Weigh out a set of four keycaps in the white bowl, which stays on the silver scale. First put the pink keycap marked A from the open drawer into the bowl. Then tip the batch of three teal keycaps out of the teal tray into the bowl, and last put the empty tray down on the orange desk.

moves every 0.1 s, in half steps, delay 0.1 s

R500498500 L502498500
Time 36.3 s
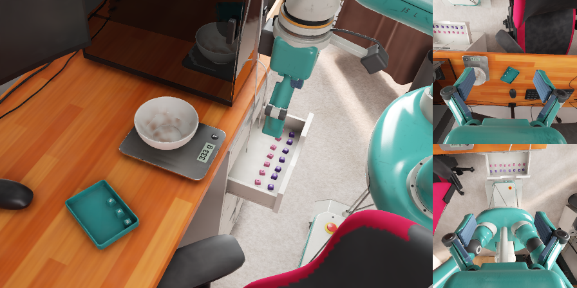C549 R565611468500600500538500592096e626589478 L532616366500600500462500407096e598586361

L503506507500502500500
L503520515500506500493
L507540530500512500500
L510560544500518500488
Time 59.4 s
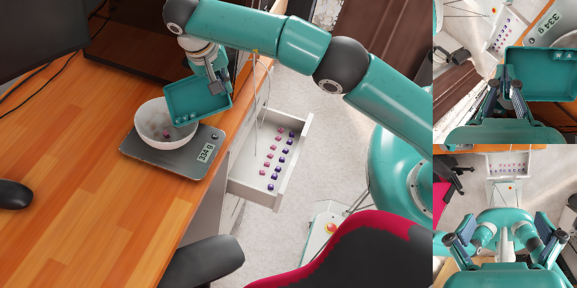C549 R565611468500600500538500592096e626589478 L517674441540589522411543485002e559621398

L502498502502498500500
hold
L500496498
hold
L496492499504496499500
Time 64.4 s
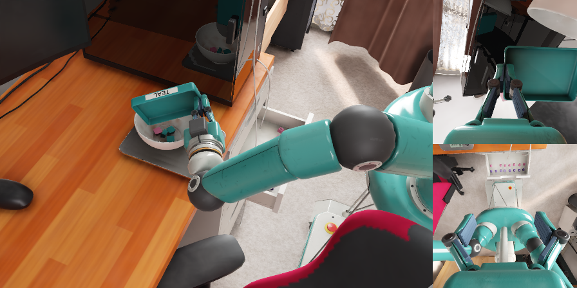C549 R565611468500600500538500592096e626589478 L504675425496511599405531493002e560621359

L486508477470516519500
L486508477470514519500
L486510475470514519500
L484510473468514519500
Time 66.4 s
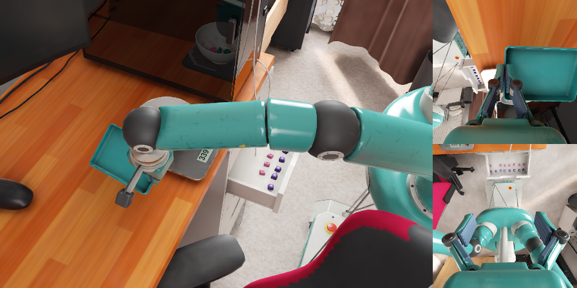C549 R565611468500600500538500592096e626589478 L480696391498597526413486547002e553633373

L472522461469516515500
L472522463469516517500
L474520463469518515500
L474520463469518515500
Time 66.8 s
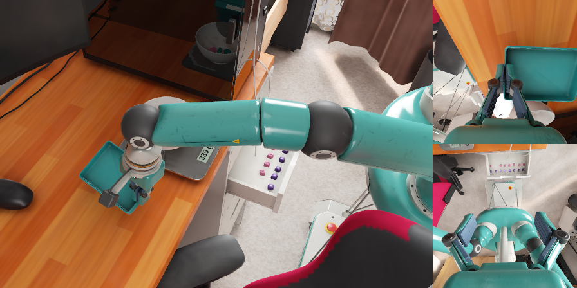C549 R565611468500600500538500592096e626589478 L474702381488599501422490562002e552635375

L472522463469518515500
L474524463471518513500
L474526465476516512500
L475530469480512509500
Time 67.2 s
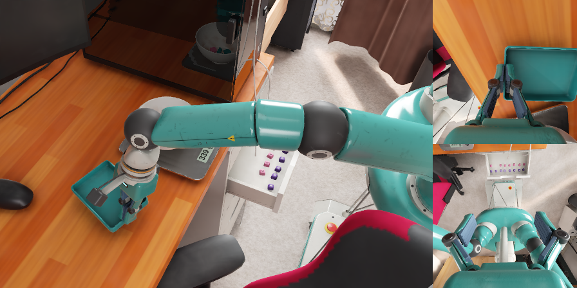C549 R565611468500600500538500592096e626589478 L468708374479597484431497572002e551638376

L482530476489508506500
L490526486
L497516493
L500506498
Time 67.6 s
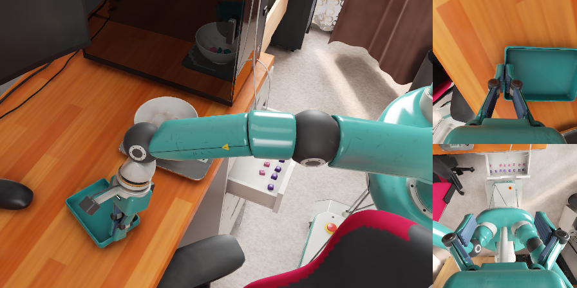C549 R565611468500600500538500592096e626589478 L465715370475594479434500575002e549643376

hold
hold
L502500500498500500518
hold
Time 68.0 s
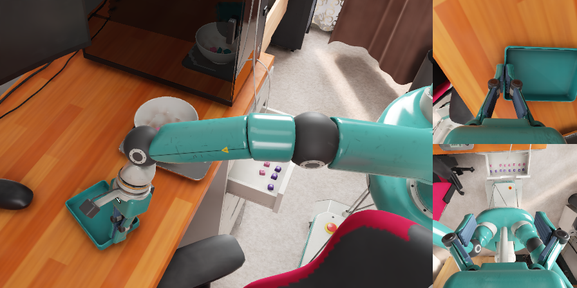C549 R565611468500600500538500592096e626589478 L465715370475594478434500575003e549643376

L500500500500500500500
hold
hold
hold
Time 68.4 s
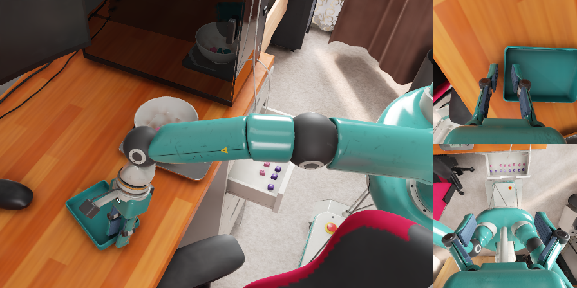C549 R565611468500600500538500592096e626589478 L465715370475594478434500575024e549644376

L502494500
L504480501
L506462503500500500504
L509438506
L515422507500500500519
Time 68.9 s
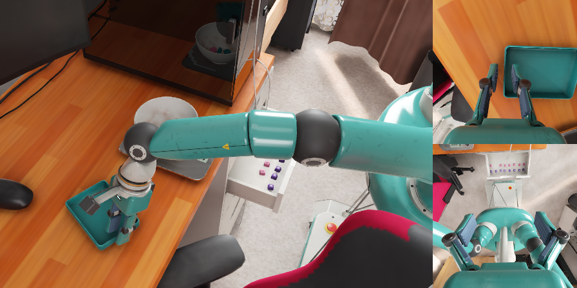C549 R565611468500600500538500592096e626589478 L465710371475594478434500575024e551638376

L528412505
L544412506500500500537
L560416505
L570426506500500498533
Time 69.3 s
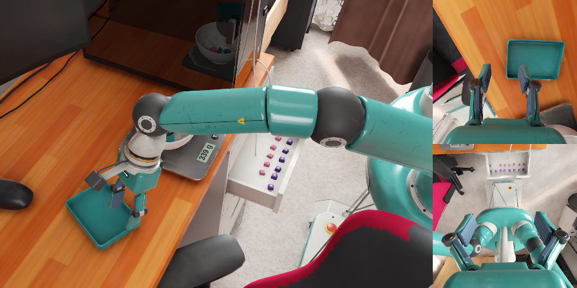C549 R565611468500600500538500592096e626589478 L472692372474594478434500575061e559620373

L570434504
L562442503500500498522
L548456502
L532472502
